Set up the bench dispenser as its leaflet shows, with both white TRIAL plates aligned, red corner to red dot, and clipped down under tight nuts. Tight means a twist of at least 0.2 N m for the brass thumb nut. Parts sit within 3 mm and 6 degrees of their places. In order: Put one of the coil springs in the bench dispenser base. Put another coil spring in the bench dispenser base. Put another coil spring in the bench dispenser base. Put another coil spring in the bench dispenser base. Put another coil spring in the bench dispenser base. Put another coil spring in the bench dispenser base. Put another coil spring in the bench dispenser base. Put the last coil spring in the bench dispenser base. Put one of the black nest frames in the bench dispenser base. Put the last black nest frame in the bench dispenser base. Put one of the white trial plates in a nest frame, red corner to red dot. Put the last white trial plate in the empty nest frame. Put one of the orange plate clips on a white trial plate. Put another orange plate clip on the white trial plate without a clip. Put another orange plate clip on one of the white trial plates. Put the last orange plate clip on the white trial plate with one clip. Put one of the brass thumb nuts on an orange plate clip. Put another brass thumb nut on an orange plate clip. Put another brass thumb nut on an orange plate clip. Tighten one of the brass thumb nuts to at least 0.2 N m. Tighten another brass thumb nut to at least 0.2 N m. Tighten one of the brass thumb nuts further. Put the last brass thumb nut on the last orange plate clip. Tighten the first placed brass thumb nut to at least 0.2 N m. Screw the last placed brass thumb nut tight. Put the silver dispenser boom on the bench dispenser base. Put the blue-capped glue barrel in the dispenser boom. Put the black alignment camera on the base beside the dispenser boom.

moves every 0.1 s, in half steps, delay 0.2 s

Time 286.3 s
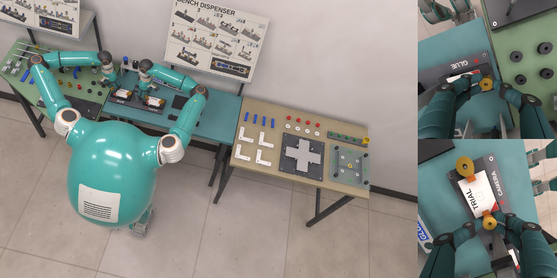C560 R474902527499600495458495409020t500483644i512519646m488519646e542847496 L426901534504600497420505560016t500517644i512484646m488483646e353838511

R497500500499386501500t500504499i500496499m500495499 L504498501500608500500t500487495i500510497m500509497
R497500500499392501500t500513495i500489496m500489497e489492504 L504500501500610500500
R499502499500432500500t500520491i500483494m500482494 L506498500501610499500m500509497
R500500500500482500500t500517492i500487495m500485494 L504498498501610499500e509500505
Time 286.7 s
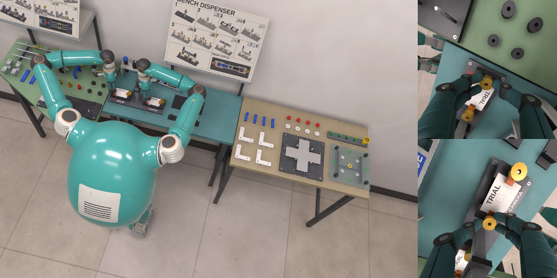C560 R473902527503600495541495409018t500484645i512518646m488519646e539848498 L427901535501600495490505599015t500517644i512485646m488483646e356839513

R503500500500542500500t500510496i500493498m500490497 L504500498501608501500
R503500500501590499500t500509496i500495498m500491497 L505498497501608501500t500489496i500509497m500508498
R503500500501610499500t500508497i500496499 L504498496501610499500
R503500500500614500500i500495498 L504500496501610499500t500490496e500498500
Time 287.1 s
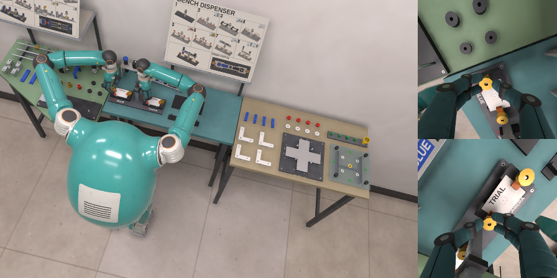C560 R473902527503600495527495404015t500485644i512516645m488518646e539847498 L427901535496600497574505568015t500516645i512484646m488483646e358840515

R503500500501616501500t500507497m500492497 L503500497501608501500i500508497m500507497
R503500500503608500500t500506498i500496499m500493498 L501498496501608501500t500491497
R500500500500568500500t500502499i500498499m500498499 L501498496500610500500t500492497i500507497m500506498
R499500501500518500500t500499500i500501500m500501500 L501500496500610500500
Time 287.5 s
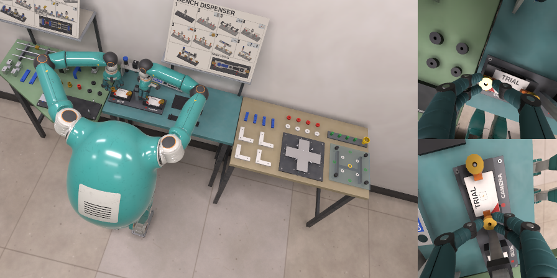C560 R474902527498600496454496411015t500485644i512516646m488519646e541847497 L427901534495600501600505502016t500516645i512484646m488483646e359840515

R497500503500458500500t500498500i500502500m500502500 L500500494500608500500e491498495
R497500503500408500500t500498500 L498498496501608499500
R496500502499388501500m500501500 L498498496501610499500
R497500500500386500500t500500501i500501500 L497498497500610500500
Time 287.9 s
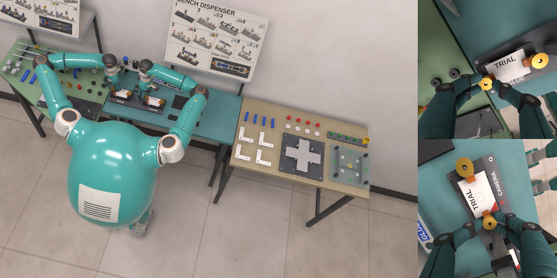C560 R474902527499600496458495410020t500483644i512519646m488520646e542847496 L427901534496600504569506428016t500516645i512484646m488483646e357841514

R499500499500386500500t500507498i500494498m500493498 L497498497501608501500e488500492
R499500499500392500500t500518492i500486495m500485495 L497498497501610501500
R499500499500432500500t500525487i500480492m500479492 L497498500500608500500
R499500499500482500500t500522489i500485494m500482493 L497498500500602500500t500494498i500506498m500506498e488496492
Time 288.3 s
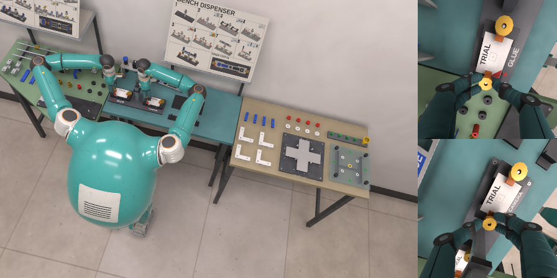C560 R473902527503600496541495409017t500484644i512517645m488519646e539847498 L427901534500600506493506400016t500516645i512484646m488482646e354842513

R501498499500542500500t500517493i500490497m500485495 L499498499500566500500t500498499i500502499m500502499
R503498500500590500500t500512496i500494499m500489497 L500498500500518500500t500501500i500499500m500499500
R503498500500612500500t500513494i500493498m500488496 L501500499500460500500t500502500i500498500m500498500
R503500500500614500500t500511495i500494498m500489496 L501500499500414500500t500502500i500497500m500497500
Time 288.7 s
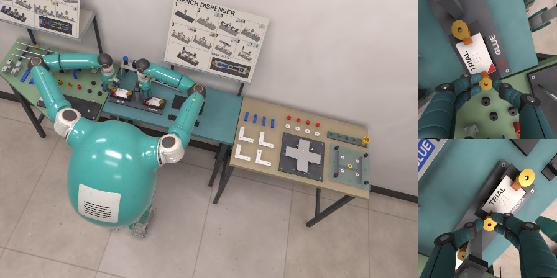C560 R473902527503600496537495407014t500486644i512514645m488519646e539847498 L427901534503600504438505421017t500517645i512483646m488482646e353842512

R501500499500614500500t500509496i500495498m500490497 L503500500500394500500
R501500499501608499500t500507498i500496499m500492498 L503500500500390500500e512496508
R500500500501568499500t500502499i500498499m500497499e508492497 L503500500499392499500t500502500i500499500m500501500
R499500501500518500500t500499500i500501500m500501500 L501500501499392499500i500499500m500501500
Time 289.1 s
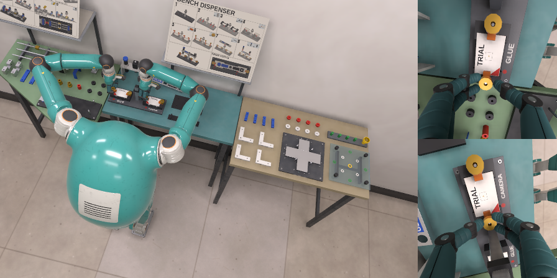C560 R474902527498600495454495411015t500486644i512516645m488519646e541848497 L427901533500600506497506400022t500519645i512481646m488479646e354842512

R497500503500458500500t500498500i500502500m500502500 L500500503499392499500
R496500504500410500500i500502500m500502500 L503502503497392500500
R495500503500388500500m500502500 L503500503499390501500e512498508
R497500500499384501500t500498501i500502501m500496500 L500500503500390500500m500499500
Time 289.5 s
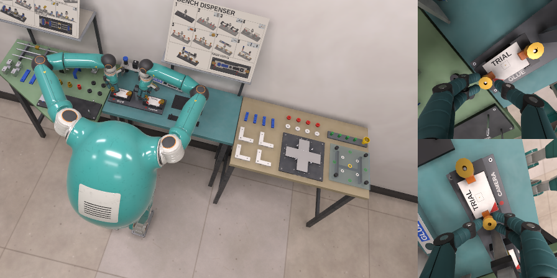C560 R474902527499600495457495410019t500483645i512518646m488521646e542847496 L427901534497600504571505430024t500521645i512480646m488480646e356841514

R497500500499386501500 L500498503500392500500
R497498500500392500500 L499500504500392500500e504494501
R499500499500430500500t500504499i500497499m500498499 L500502503499390499500t500501500
R500502500500482500500t500512495i500491497m500492497 L500500503499390499500
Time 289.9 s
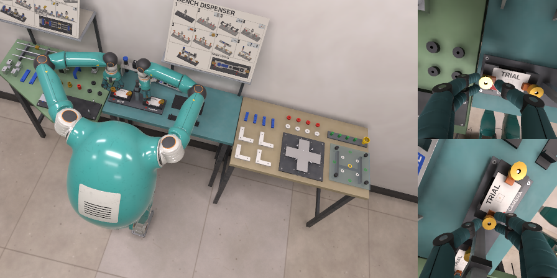C560 R473902527503600495541494409021t500481645i512520647m488519647e539848498 L428901534495600500600505505025t500521645i512480646m488479646e358841515

R503502503500544500500t500519492i500485495m500486495 L497500503499392501500i500499500
R504500501500592500500t500512495i500492497m500491497 L497500503500392500500e496490496
R504500501500610500500t500510496i500494498m500490497 L497500500499392499500
R506500500501614499500t500511496i500493498 L497498500499392499500
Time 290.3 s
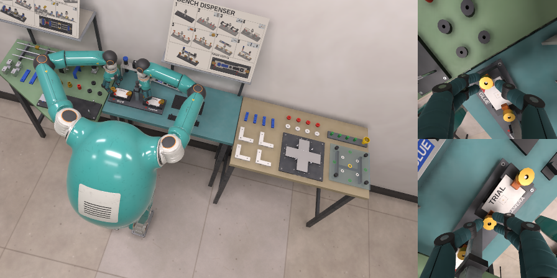C560 R473902527503600495537494407015t500485644i512516645m488518646e538847498 L427901535497600496563505577026t500522645i512479646m488479646e358841515

R504500498501614499500m500488496 L497500500500390500500
R503500500501608499500t500509496i500494498m500491497 L497500500500390500500
R503500500500568500500t500503499i500498499m500497499 L497500500499392499500e487492491
R500500500500518500500t500499500i500501500m500501500e504492498 L497500497499392499500t500497500i500504500m500504500
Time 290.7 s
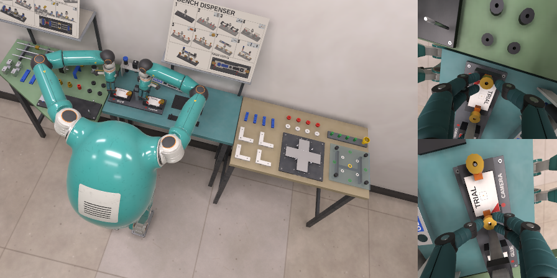C560 R474902527499600496454495411015t500485644i512517646m488518646e541848497 L427901535501600496486504599026t500522645i512479646m488479646e356839513

R499500501500458500500t500498500i500502500m500502500 L497500497497392500500t500496500i500505500
R497500503500410500500t500498500m500502500 L499500499497398500500t500496500m500504500
R496500502499390501500 L499500499500434500500
R497500500499386501500t500498501i500501501 L500500500500482500500t500491497i500507498m500508498
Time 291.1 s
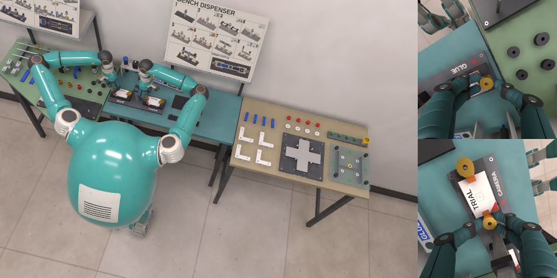C560 R474902527499600495468495406020t500483645i512519646m488521646e541847497 L426901534505600498413505549020t500519645i512483647m488482647e353838511

R497500500500386500500t500507498i500494499m500493499 L501500501500540500500t500484493i500512495m500513495
R497500500500392500500t500517493i500487496m500486496 L501500501500586500500e510502506
R499500499500430500500t500524488i500482493m500481493 L503500503500606500500t500486494i500510496
R499500499500482500500t500519491i500487495m500484494 L503500503501610501500t500487495i500508497m500510496
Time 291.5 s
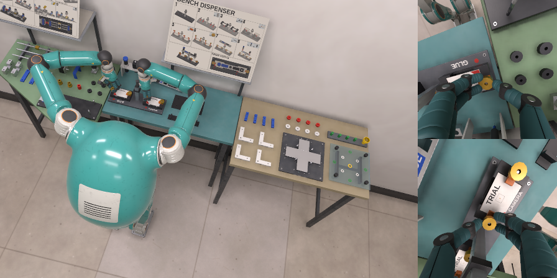C560 R473902527503600496541495409017t500484645i512517646m488519646e539847498 L426901534504600497420505559015t500517644i512485646m488484646e353838511

R501498499500542500500t500516493i500491497m500486495 L504500501503610500500t500488496i500508498m500510497
R503498500500590500500 L504500501501610499500e510498506
R503500500500612500500t500514494i500492497m500487495 L506500500500610500500
R503498500501616499500t500509497i500496499m500491497 L504500498501608501500t500489496i500508497m500509497
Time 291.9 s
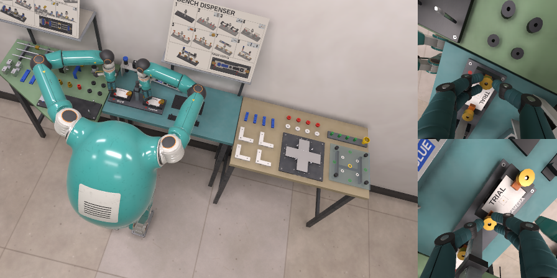C560 R473902527503600495538495408014t500486644i512515645m488519646e538847498 L427901535501600495490505599015t500517645i512485646m488484646e355840513

R503498500501614499500 L504500498503608500500t500490496i500507497m500508497
R501500499501606501500t500507498i500497499m500493498e512492495 L505500497501610499500t500491497i500506498m500507498
R500500500501568501500t500502499i500498499m500497499 L505500497500610500500t500492497m500506498
R499500501500520500500t500500499i500500499m500501500 L504500496501610501500i500506498
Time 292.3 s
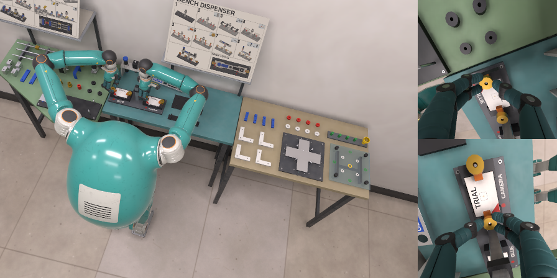C560 R474902527499600495455495411015t500486645i512516646m488519646e541848497 L427901535497600497566504575015t500517645i512485646m488484646e358840514

R497500503500458500500t500498500i500501500m500502500 L501502496501608501500t500493498i500506498
R496500504500408500500t500498500i500502500m500502500 L501502496500608500500e499498499
R496500502500388500500 L501500496500610500500t500494498i500505498m500506498
R497500500500386500500t500498501i500501501m500496501 L501500496500610500500
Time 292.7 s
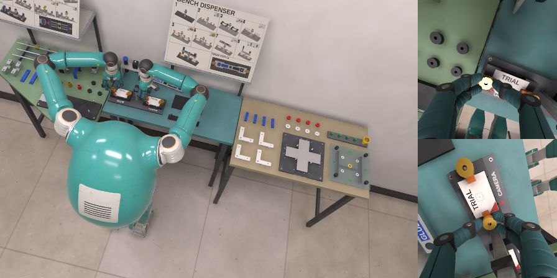C560 R474902527499600496458495409019t500483645i512518646m488521646e542847496 L427901534495600501600505502016t500517645i512484646m488483646e359841515

R497500500499386501500 L500500494500610500500
R497500500499394501500m500495500 L498500496500608500500t500495498m500506498
R499500499500430500500t500504499i500497499m500497499 L497500497501610499500e487496491
R501500499500472500500t500512496i500491497m500492497 L497500497500602500500
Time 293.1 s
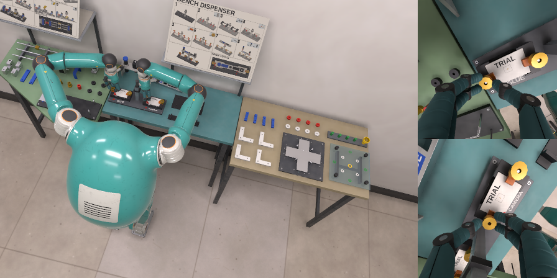C560 R473902527503600495541495409021t500481645i512520647m488519647e539847498 L427901534496600504569505428016t500517645i512484646m488483647e357842514

Rt500518493i500486495m500487495 L500500497500562500500
R503500503t500514494i500490497m500489496 L500500497500522500500
Rt500513495 Lt500494498m500507498
Rt500511496i500493498m500491497
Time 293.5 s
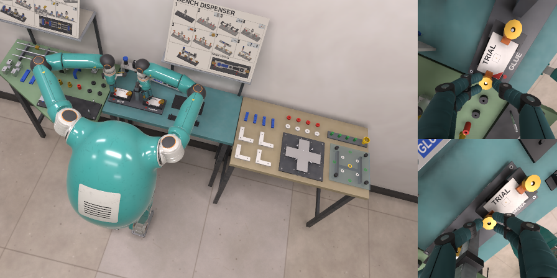C560 R473902527504600496560495420015t500485645i512516646m488517647e538847498 L427901534500600506517505402016t500517645i512484646m488483647e355841513

R503498500501510499500t500509497i500494499m500493498 L500500500500506500500i500506498
R504498501501550499500t500508497i500495499 L499500499500544500500
R504500501500592500500t500507497m500494498 L499500499500586500500
R504500501500612500500t500506498i500496499m500495498 L497500500501604501500
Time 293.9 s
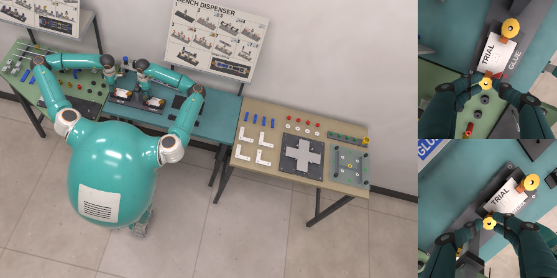C560 R473902527504600496554495416016t500484645i512516646m488518647e538847498 L427901534500600506509506401016t500516645i512484646m488483647e355841513

R504500501501616499500t500505498i500497499 L497500500501602501500t500496498i500504499m500506498e490498494
R506500500501616499500 L500500500500566500500t500498500i500501500m500502500
R504500498500608500500t500503499i500498499m500496499 L500500500500518500500t500501500i500499500m500499500
R503500500500568500500t500501500i500499500m500499500 L501500499500460500500t500502500i500498500m500498500
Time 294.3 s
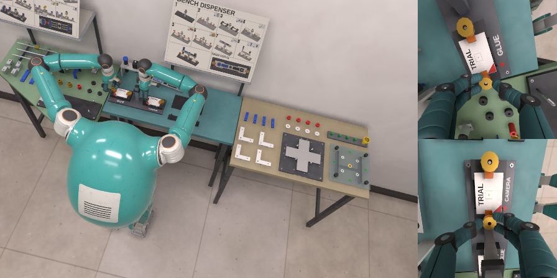C560 R473902527500600495474496403016t500484645i512517647m488518647e540847497 L427901534503600505441506419016t500517645i512484646m488483647e353842512

R501500501500518500500t500499500i500501500m500501500 L501500499499414499500t500503500i500496500m500497500
R499500501500458500500t500498500i500502500m500502500 L503500500499394499500i500497500
R497500503500410500500t500496500i500503500m500503500e489494504 L503502500499390501500t500502500e513494509
R496500502500390500500 L504500501499390501500
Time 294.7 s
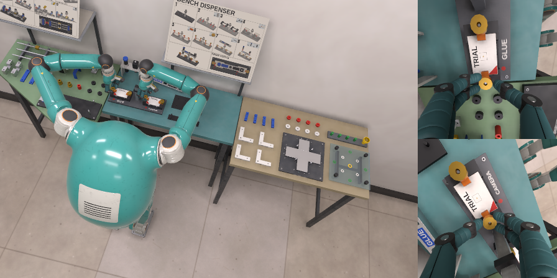C560 R474902527498600496443496418019t500484645i512519647m488520647e542847496 L427901533502600506476506403022t500519645i512481646m488479647e353842512

R497500500499386501500t500501500i500496499m500495499 L503498503500390500500
R499500499499384501500t500505499 L501500501499392499500t500501500
R496500499500392500500t500513496i500490497m500489497 L503500503499392499500e509494505
R497500500500432500500t500519492i500486495m500485494 L502500504500390500500t500501500i500499500
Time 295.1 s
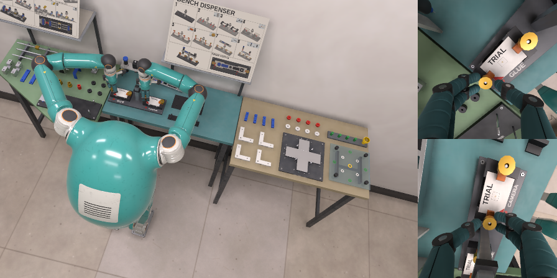C560 R473902527502600495521495402021t500481645i512519647m488520647e540847497 L427901534497600505556506417024t500521645i512480646m488479647e356842514

R500500500500482500500t500512495i500491497m500489496 L502500504500390500500
R503500500500542500500t500505498i500497499m500494498 L500500503500392500500
R503498500500590500500t500504498i500499499m500496498 L499500501500392500500
R503498500500612500500 L500500503499392499500e499492499
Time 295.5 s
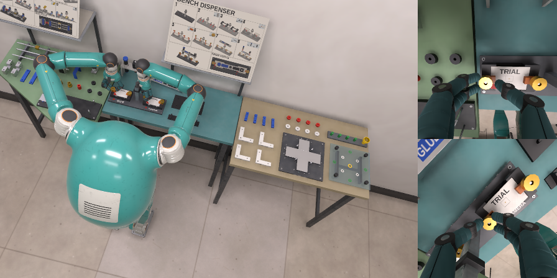C560 R473902527504600496553495416015t500485645i512515646m488518646e538847498 L428901534495600501599505486025t500522645i512479646m488479647e358841515

R503500500501614499500i500498499m500494498 L500500503499390499500
R503500500501614499500t500507497i500495498m500492497 L497500503499390501500
R503498500500606500500m500493498 L496500502500392500500
R500498500500570500500t500502499i500498499m500498499 L497500500499392499500
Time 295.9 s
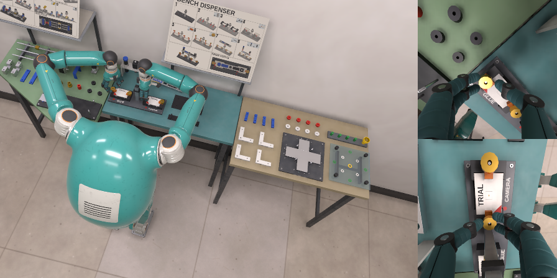C560 R474902527500600495474496404016t500485644i512517646m488519646e540848497 L428901535496600497577505564025t500522645i512479646m488479647e358840515

R499498501500520500500t500499500i500501500m500501500 L497500500499390499500e488492492
R497498503500458500500t500497500i500503500m500502500 L496500502500390500500
R497500503500408500500m500502500 L497500500500392500500t500496500i500504500m500505499
R496500502500388500500 L496502499499392499500i500505500
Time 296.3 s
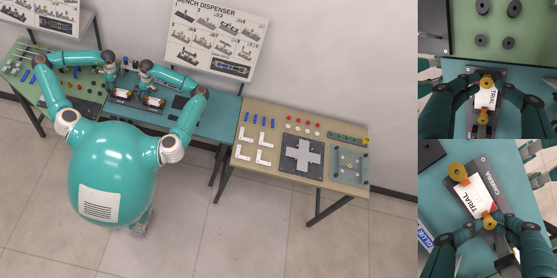C560 R474902527498600496442495419018t500484644i512518646m488520646e542847496 L427901535500600496505504600025t500522645i512479646m488479647e357840514

R497500500499386501500t500501501i500497501m500496500 L497500497499398499500t500496500m500504500e491488492
R497500500499386501500i500497501 L499500499497434500500t500494498i500504499m500505499
R497500500500392500500i500497501e492492503 L500498500500482500500t500488495i500508497m500510497
R499500499500432500500t500502499i500499499m500498499 L501500501500540500500t500485493i500511496m500513495
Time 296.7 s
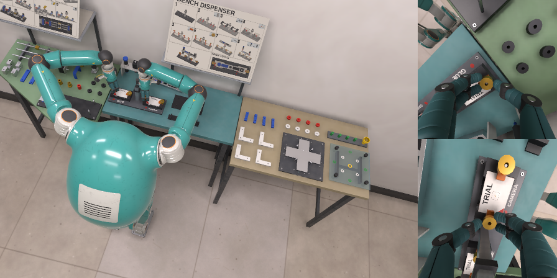C560 R473902527502600495521495402020t500482645i512519646m488520646e540848497 L426901535504600497435505576019t500519646i512483647m488482647e354838512

R500500500500480500500t500508496i500494497m500494497 L501500501500586500500t500488495i500508497m500510496
R501500501500542500500t500514494i500490496m500490496 L504500501501606501500t500488496i500509497m500510496
R504500501500592500500t500512495i500491497 L504500501501610501500t500489496i500508497e513504509
R504498501501610499500t500509497i500494498m500492498 L503500500500608500500m500509497
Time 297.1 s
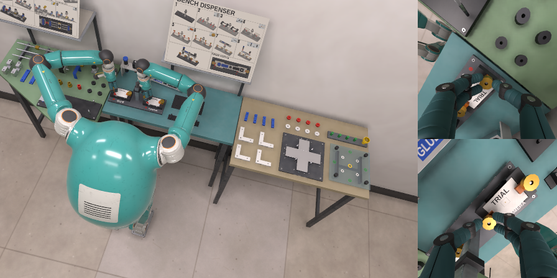C560 R473902527504600496554495416016t500484644i512516646m488518646e538847498 L426901535502600495468505595015t500517644i512485646m488484646e355839513

R503498500501614499500m500491497 L504500498500610500500t500490496i500507497
R503498500500614500500t500511496i500493498m500490497 L504500498503610500500i500507498m500508498e509502505
R503498500501608501500t500509497i500494498m500492498 L504500498503608500500t500490497i500506498
R501498499501570499500t500503499i500498499m500497499 L504500498500610500500t500491497m500508497
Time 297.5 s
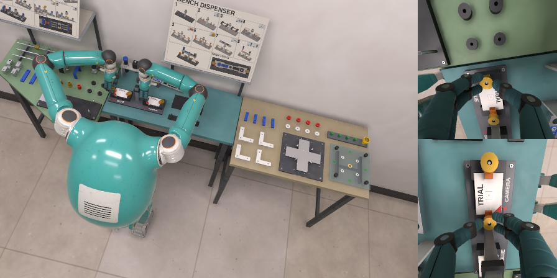C560 R474902527500600495474495404015t500485644i512516646m488518646e540847497 L427901535497600496549505587015t500517645i512485646m488484646e357840514

R500498500500518500500t500499500i500500499m500501500 L503500497500610500500
R497500503500458500500t500497500i500502500m500502500 L503500497500608500500t500493497m500508497e500496500
R497500503499410501500m500502500 L501500496500610500500i500506498m500507497
R496500502499388501500 L501500496501610499500t500494498m500507498
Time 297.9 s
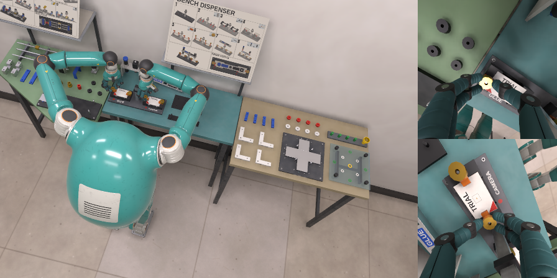C560 R474902527498600496443496418018t500484645i512518646m488520646e542847496 L427901534495600499597505523015t500516645i512484646m488484646e358841515

R497500500500384500500t500498500i500501500 L501500496501610499500i500505499
R499500499500386500500t500505499i500496499m500495499 L501500496501610501500
R499500499500394500500t500514495i500489497m500488497 L498500496501608501500e491500495
R499500499500432500500t500523489i500482493m500481493 L498500496500608500500i500506498
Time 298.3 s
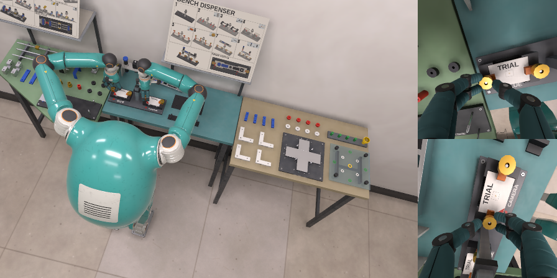C560 R473902527502600495522495402022t500482645i512519646m488521646e539847497 L427901534496600503582505443016t500516645i512483646m488483647e357841515

R500500500500482500500i500485494 L497500497500610500500t500495498
R503500500500542500500t500516493i500490496m500487495 L499500499500610500500m500507498e488496492
R503498500500590500500t500511496i500494499m500490497 L499500499500610500500t500496499i500505498m500506498
R503498500500610500500i500495499 L499500499500610500500
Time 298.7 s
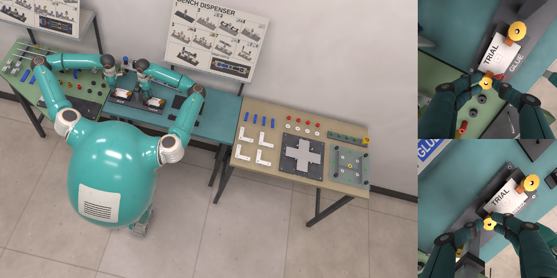C560 R473902527504600496553495416014t500486644i512514645m488518646e538847498 L427901534499600506514506401016t500517645i512483647m488484647e355842513

R503500500500614500500i500494498 L499500499501602499500t500497499i500503499m500504499
R503500500501616499500t500509497i500494498m500491497 L499500499501566499500t500499500i500501500m500501500
R501500499501608499500t500507498i500496499m500493498 L501502499500520500500t500500499i500499500m500498500
R500500500500568500500t500502499i500498499m500498499 L503502497499466501500t500502500i500497500m500497500
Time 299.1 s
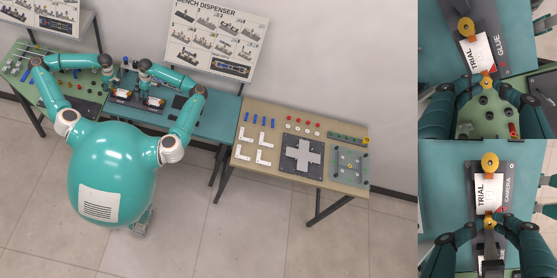C560 R474902527499600495474495404015t500486644i512516646m488519646e541848497 L426901534504600505442506419015t500517645i512484646m488485646e353842512

R499500501500518500500t500499500i500501500m500501500 L503502497497422500500t500503500i500496500m500496500e509494505
R497500503500458500500t500498500i500502500m500502500 L503502500499402499500t500503500
R497500503500408500500t500498500i500502500m500502500 L501502501500400500500
R496500502500388500500 L501502501499402501500
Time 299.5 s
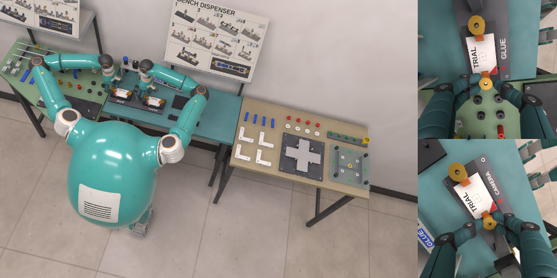C560 R474902526498600496442495418018t500484645i512517646m488520646e542848496 L427901533502600505472506404021t500519645i512481646m488480647e353842512

R496500502499394501500e489494504 L503500500499408499500
R499500501499434501500m500498500 L501498501500444500500m500499500
Rm500498500 L500498500500480500500t500501500
hold
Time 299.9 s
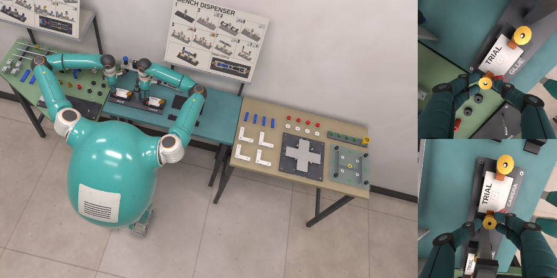C560 R473902527502600495514494401021t500482645i512519646m488522646e539847497 L427901533498600505540505408024t500521645i512480646m488480647e355842513

Li500499500
R500500500500492500500t500501501i500497501m500496500 L501502501t500497500i500504500m500504500
R499500499500452500500m500495500 L500504503501500501500t500496500m500505500
R497500500500416500500t500502499i500498499m500497499 L499504501503498503500i500504500m500505500
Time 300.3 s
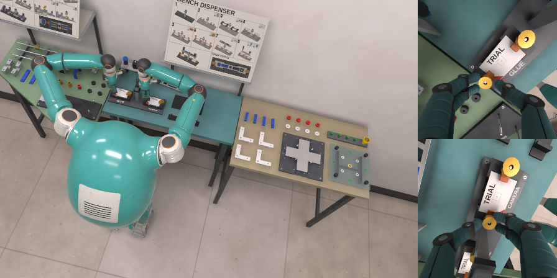C560 R473902527502600495519495402020t500482645i512519646m488520646e539847497 L427901533498600505543505410025t500522645i512479646m488479647e356842514

R499500501500436500500t500510496i500493497m500493497 L499504499503496503500t500496500i500505500m500505500
R501500501500482500500t500514494i500490496m500491496 L500502500t500500501i500501500m500501500
R503500500501542501500t500511495i500492497 L500502500499498501500t500490496i500508497m500509496
R504500501503590500500t500511495m500491497 L500502500499502501500t500479490i500516493m500518493
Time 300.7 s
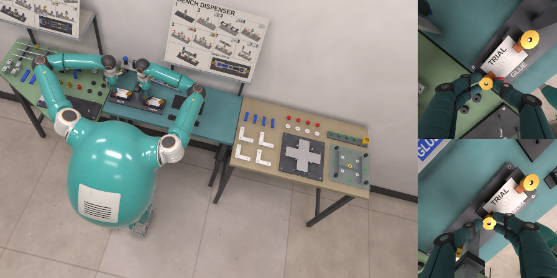C560 R473902527504600496558494419016t500484645i512516646m488518646e538847498 L427902534497600507545508411018t500518645i512483647m488483647e356842514

R504500501500610500500t500508497i500495498m500493498 L500500500500526500500t500472484i500522490m500523489
R503498500500616500500t500506498i500496499m500493498 L500500500500554500500t500473485e491494495
R503498500500616500500t500507497i500495498m500492497 L500500500500564500500i500522490m500522490
R503500500500606500500t500506497i500495498m500494498 L500498500499566501500
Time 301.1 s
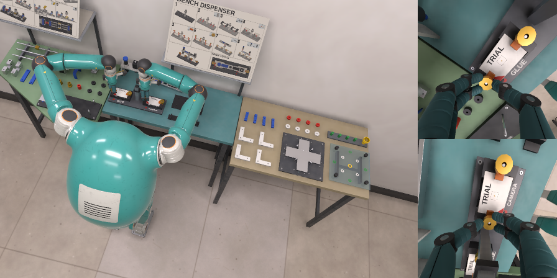C560 R473902527500600495496495400015t500485644i512516646m488519646e540847497 L427902534497600507532507406014t500516644i512485646m488485646e356842514

R501500501500568500500t500502499i500498499m500498499 L500500500499568501500
R501498501500528500500t500499500i500501500m500501500 L499500499500564500500
Rt500498500i500502500m500502500 L500498500500540500500
R499500501t500498500m500502500
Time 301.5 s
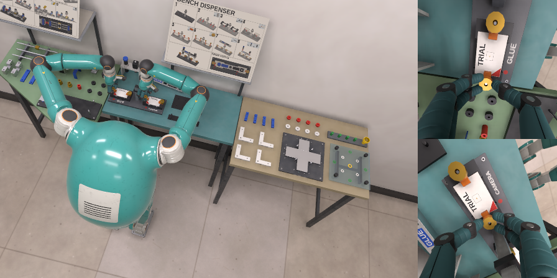C560 R474902527497600496437495422017t500484644i512517646m488519646e542848496 L427902534499600507483507402013t500515644i512486646m488485646e355842513

hold
Rt500499500 L501498499500502500500
R500500500500492500500m500499500 L501500499500506500500
R499500501500452500500m500498500 L500500500500530500500
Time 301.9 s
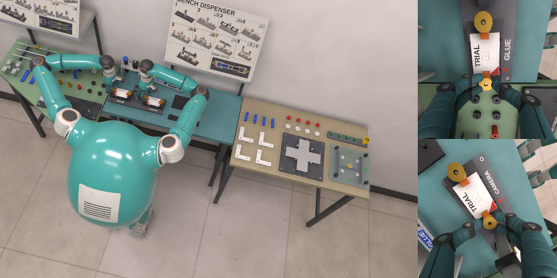C560 R474902527497600496436495423021t500482644i512519646m488521646e542848496 L427902534500600507472506404013t500515644i512486646m488485646e354842513

R497500503500408500500 L499498499500550500500
R497500500500388500500 L499498499500536500500
R497500500500394500500e489494504 L500500500499514501500
R500500500500434500500
